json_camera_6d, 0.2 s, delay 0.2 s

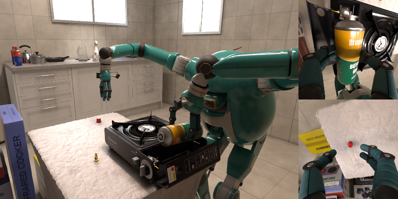R -250 -17 1181, -9 97 22, 48 24 -84, 59, tips 0 -38 146, 12 38 146, -12 37 147. L 102 103 731, -30 85 43, -57 -53 63, 56, tips 0 36 145, 12 -36 147, -12 -37 147. Camera 1190, 0 -96 -27
{"right": {"position": [-0.250, -0.017, 1.181], "rotation": [0.872, -0.032, 0.488, 0.481, 0.236, -0.845], "gripper": 0.059, "thumb": [0.000, -0.038, 0.146], "index": [0.012, 0.038, 0.146], "middle": [-0.012, 0.037, 0.147]}, "left": {"position": [0.102, 0.103, 0.731], "rotation": [-0.766, 0.052, -0.640, -0.566, -0.526, 0.635], "gripper": 0.056, "thumb": [0.000, 0.036, 0.145], "index": [0.012, -0.036, 0.147], "middle": [-0.012, -0.037, 0.147]}}

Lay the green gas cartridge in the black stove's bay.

{"right": {"position": [-0.250, -0.017, 1.181], "rotation": [0.872, -0.032, 0.488, 0.481, 0.235, -0.845], "gripper": 0.059, "thumb": [0.000, -0.039, 0.146], "index": [0.012, 0.038, 0.146], "middle": [-0.012, 0.037, 0.147]}, "left": {"position": [0.100, 0.142, 0.742], "rotation": [-0.764, 0.075, -0.641, -0.576, -0.528, 0.624], "gripper": 0.041, "thumb": [0.000, -0.001, 0.131], "index": [0.012, -0.007, 0.139], "middle": [-0.012, -0.007, 0.139]}}
